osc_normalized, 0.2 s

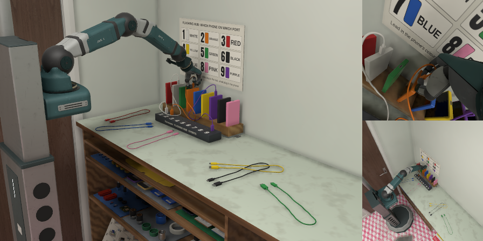R 815 163 167, 6 13 -99, 100 2 6, 2, tips 19 35 106, 19 58 107, 7 45 63. Base. Camera -549 -1573 732, 56 76 -32, 80 -60 -1

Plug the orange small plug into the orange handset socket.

[-0.002, 0.002, 0.005, 0.000, 0.000, 0.000, 0.99, 0.000, 0.000, 0.000, 0.000, 0.000, 0.000, 0.000, 0.000, 0.000, 0.000, 0.000, 0.000]
